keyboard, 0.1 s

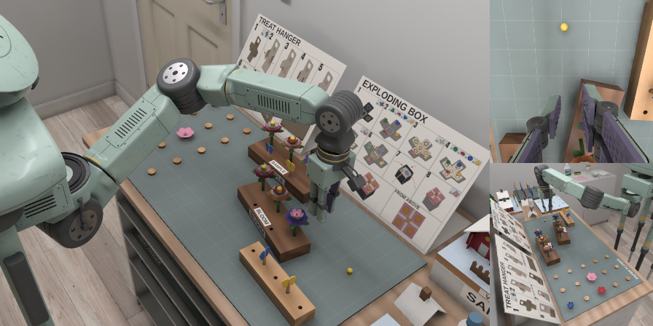R 177 814 810, -1 100 0, -81 -1 -59, 23. Base. Camera 955, 1 65 76, 100 -1 0

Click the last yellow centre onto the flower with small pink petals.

> d13 f13 s14
